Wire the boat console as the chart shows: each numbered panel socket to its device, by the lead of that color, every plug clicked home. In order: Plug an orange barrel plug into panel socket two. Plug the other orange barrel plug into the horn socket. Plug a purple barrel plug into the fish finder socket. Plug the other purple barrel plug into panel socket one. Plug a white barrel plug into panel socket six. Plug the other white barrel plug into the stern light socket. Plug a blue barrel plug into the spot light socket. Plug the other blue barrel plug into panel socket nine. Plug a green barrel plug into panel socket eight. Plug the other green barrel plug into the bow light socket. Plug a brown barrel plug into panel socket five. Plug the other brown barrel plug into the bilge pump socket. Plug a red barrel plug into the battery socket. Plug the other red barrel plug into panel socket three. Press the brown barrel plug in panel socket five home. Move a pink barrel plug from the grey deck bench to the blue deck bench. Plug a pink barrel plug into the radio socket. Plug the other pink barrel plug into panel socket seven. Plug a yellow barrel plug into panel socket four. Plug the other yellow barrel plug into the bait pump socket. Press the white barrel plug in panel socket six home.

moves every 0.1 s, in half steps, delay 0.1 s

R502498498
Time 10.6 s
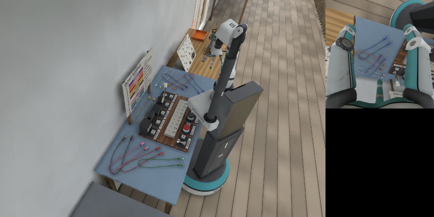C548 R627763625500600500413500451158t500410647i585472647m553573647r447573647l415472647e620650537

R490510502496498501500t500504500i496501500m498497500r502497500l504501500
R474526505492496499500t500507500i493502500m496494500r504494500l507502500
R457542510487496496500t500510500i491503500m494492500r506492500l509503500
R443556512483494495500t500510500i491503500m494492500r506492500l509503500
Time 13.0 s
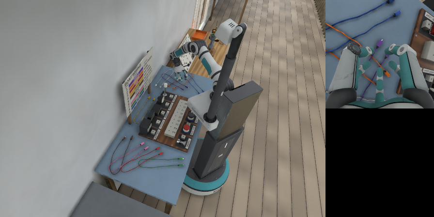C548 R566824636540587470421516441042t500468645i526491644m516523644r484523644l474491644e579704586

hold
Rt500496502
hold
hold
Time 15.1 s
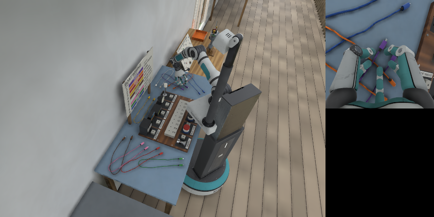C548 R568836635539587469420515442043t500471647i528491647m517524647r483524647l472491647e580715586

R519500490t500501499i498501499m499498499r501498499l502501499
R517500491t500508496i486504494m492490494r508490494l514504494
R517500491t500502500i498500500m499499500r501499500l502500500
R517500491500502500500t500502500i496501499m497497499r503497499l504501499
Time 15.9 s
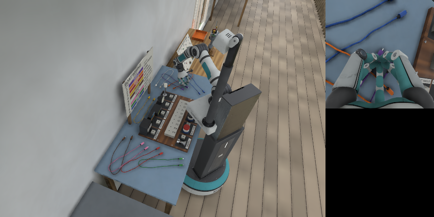C548 R575837631539587468420515442008t500486643i511496641m507509641r493509641l489496641e583711586

R507514495t500498502i504499503m502503503r498503503l496499503
R504512497t500504500i497501501m498497501r502497501l503501501
R504508499t500499500i501500500m501501500r499501500l499500500
R502506500
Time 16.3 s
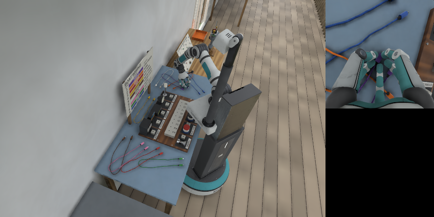C548 R577840630539586468420515442022t500481647i518494647m511516647r489516647l482494647e583712587

R502506498i503499500l497499500
R502504498
Rr498502501l497500501
hold
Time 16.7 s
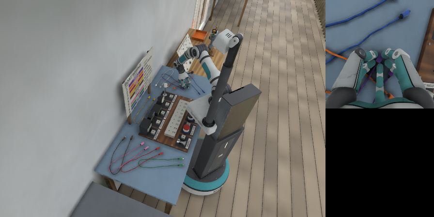C548 R577841630539587469420515442025t500479647i520493647m512517647r489516646l482493646e583713587

Rr497503502l496500502
Rt500502500i498501500m499499500r499501501l498501501
R502500498t500505500i495502500m497496500r501497501l503502501
R503498495t500505500m495493500r503494501
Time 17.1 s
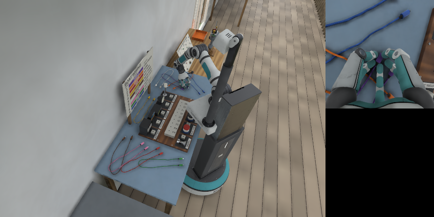C548 R577841630539587469420515442024t500480647i519494647m512517647r489516646l482493646e583713587

R503500495t500506500i495502500m497496500r502497501l503502501
Rt500505500i495502500m497495500r499501500l499500500
R502500500t500501499i498501499m499498499r501497499l502502499
R500500500t500503497i494502496m496495496r504493496l506503496
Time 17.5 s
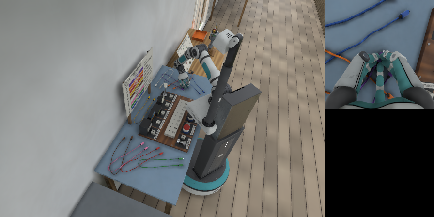C548 R577841630539586468420515442012t500487647i514496647m508511647r491514647l485494647e583712587

Rl506503497
R500500502t500502499r503494497
Rm498498499l504503498
Rl504503498
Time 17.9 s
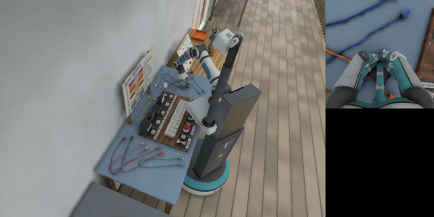C548 R577841630539586468420515442007t500488645i512496645m506508644r493511646l487494645e583713587

hold
hold
R502496500
R502492500
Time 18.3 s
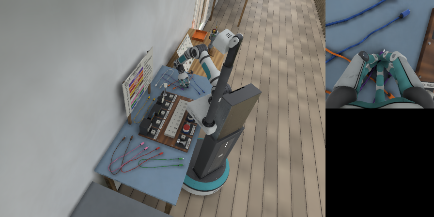C548 R577841630539586468420515442007t500488645i512496645m506508645r493511646l487494646e583713587

R502488498l504503498
R502484498504502497500
R500484502516516487500
R501488506530530476500
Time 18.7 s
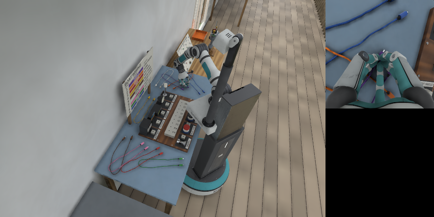C548 R577839631540586470419519445007t500488645i512496645m506508645r493511646l488494646e583711586

R503492506538536473500
R503492504542538472500
R503492504544538476500
R501492504545536478500
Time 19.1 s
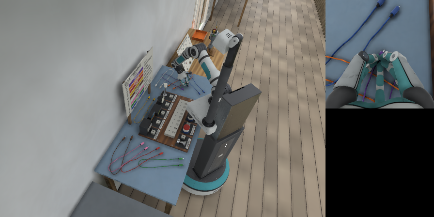C548 R577837632552584484415550483007t500488645i512496645m506508645r493511646l488494646e579709583

R502490502545536480500
R502492500548534483500
R502492500550534487500
R502492498551534489500
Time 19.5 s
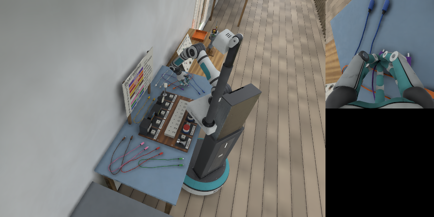C548 R577835633561580499423559525007t500488645i512496645m506508645r493511646l488495646e575707579

R501492496551534491500
R501492494552532495500
R501494494555530498500t500498502i502500502m501502502r500501501l499500501
R501496492555530500500t500501502i499501502m501501502r501500501l501501501
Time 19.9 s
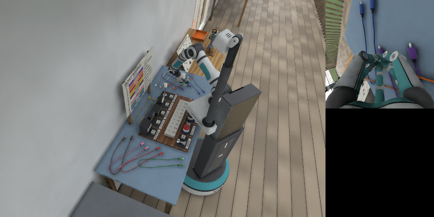C548 R577834633566574514437543564007t500488645i512496646m506508645r493510646l488496646e572705576

R502498489553530502500t500501500i497501499m499499500r502498499l503501499
R502498489552528507500t500501500i499500499m500500501r501499500l501500500
R504498487553526511500t500501499i497501498m499499499r501499499l501501499
R504500487551526513500t500503499i495502498m497496498r503496498l504502498
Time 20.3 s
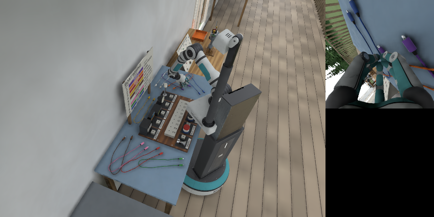C548 R577833631567568529452510587008t500488646i512496646m507509647r493510647l488496646e569703572

R505504485550526515500t500500501i499500500m499499500r501499500l501500500
R505506485546524516500t500502499i496501498m497496498r503496498l504501498
R504504491528514511500t500500501i499500500m501500500r501499500l501500500
Rt500501500m500501500
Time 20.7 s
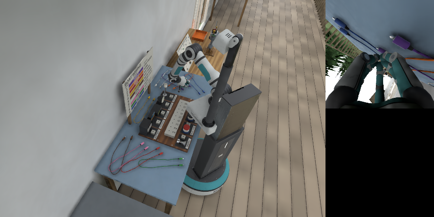C548 R578834629565565539467477592006t500489647i512496647m507509647r493509647l488496646e567703570

Rm500501500
R502498500500500500500m499500500
R502492500t500499500i500500499m500501500r500501500l500500499
R502464500t500495500i503499500m502503500r498503500l497499500
R504438499t500492500i506498500m504506500r496506500l494498500
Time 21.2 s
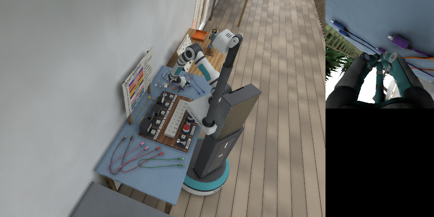C548 R578834629565564540467477592008t500488647i512496647m507510647r493510647l488496647e568702570

R504452499t500492500i507498500m505507500r495507499l493498500
Ri506498500m504505500l494498500
hold
hold
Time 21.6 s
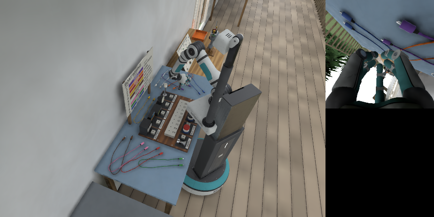C548 R578825629565565540467477592024t500480647i519494647m512516647r488516646l481494646e570696567

R502498498
B502495500
B505485500
B508474500
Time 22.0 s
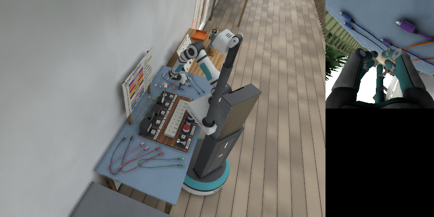C548 R578825629565564540467477592027t500479647i520493647m513517647r487518646l479493647e571696568

B511464499
B513455499
B515448500
B517444500
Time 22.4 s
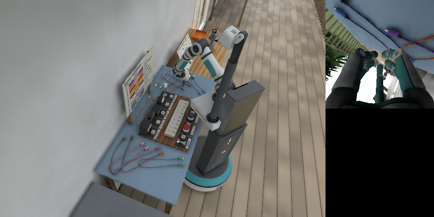C548 R592826643565565540467477592027t500479647i521493647m513517647r487518646l479493647e586696584

B519440499
B519438499
B519438500
B519440500
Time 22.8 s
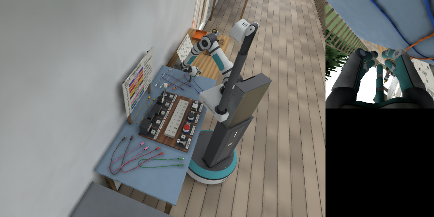C548 R611826663565565539468477592027t500479647i521493647m513517647r487518646l479493647e606696604

B517443499
B515449499
B513456499
B511465500
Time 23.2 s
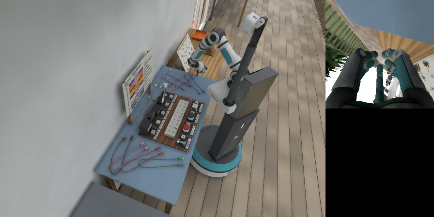C548 R627826680565565539468477592027t500479647i521493647m513517647r487518646l479493647e619696618

B508475500
B505485500
hold
hold
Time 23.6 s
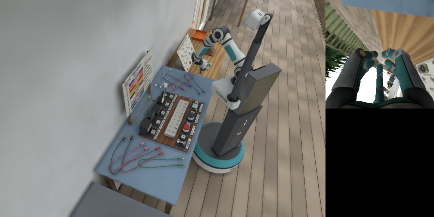C548 R636826689565565539468477592027t500479647i521493647m513517647r487518646l479493647e628696627

R481498483489492496500 B500500500
R462500470476482490500
R453502464467476488500
R450502460461474489500
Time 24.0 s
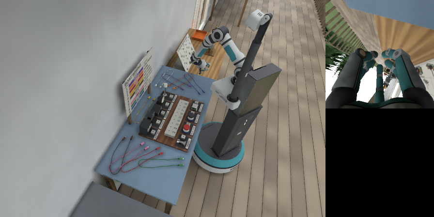C548 R631826685565565538461486591027t500479647i521493647m513517647r487518646l479493647e626696625

R450500462459474489500
R453500464458474491500
R455502466458476493500
R457500467458476493500
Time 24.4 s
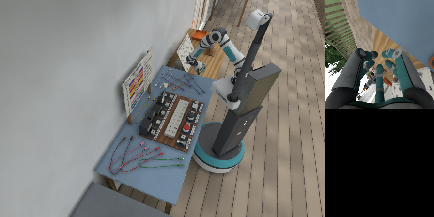C548 R620826677564570530444517581027t500479647i521493647m513517647r487518646l479493647e622697621

R460500469458474495500
R460500469457474498500
R462500470457474500500
R462500470458474502500
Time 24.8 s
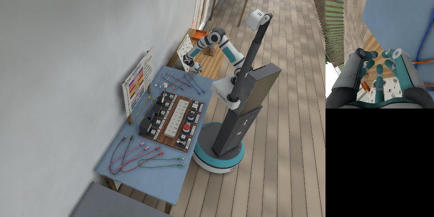C548 R610827669563576519431542559027t500479647i521493647m513517647r487518646l479493647e619698619

R462500470458474504500
R462500470458474506500
R464500472459474508500
R464500472459474510500
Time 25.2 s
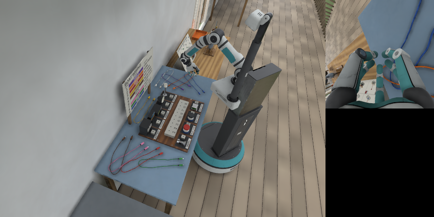C548 R600828661558581505420555523027t500479647i521493647m513517647r487518646l479493647e617699618

R462500472459472511500
R462500470462472513500
R464500470462472515500
R462500470462470517500
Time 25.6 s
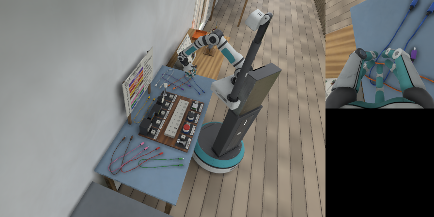C548 R592828655552585493415552494027t500479647i521493647m513517647r487518646l479493647e616701618

R460500469464470517500
R457500467465470519500
R457506465465470521500
R459512467469472518500
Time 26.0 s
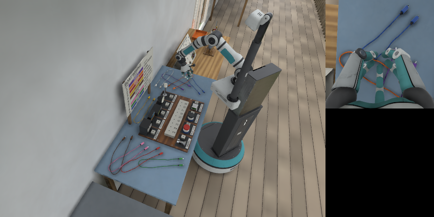C548 R582828648545587480415535461027t500479647i521493647m513517647r487518646l479493647e614703618

R469522473476478515500
R481530483483486509500
R493520493491494504500
R500506498
